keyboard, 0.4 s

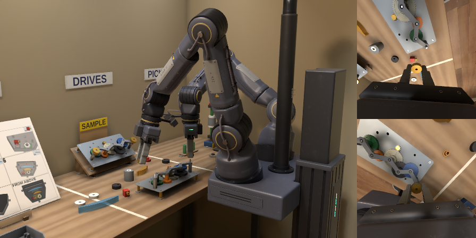R 45 418 1409, 1 100 1, -4 -1 100, 27. L -126 391 1251, -24 97 -10, 38 0 -92, 27. Camera 524, 0 20 98, 100 0 0

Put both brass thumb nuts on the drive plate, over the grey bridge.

R> f1 x27 L> d41 f22 s7 x26
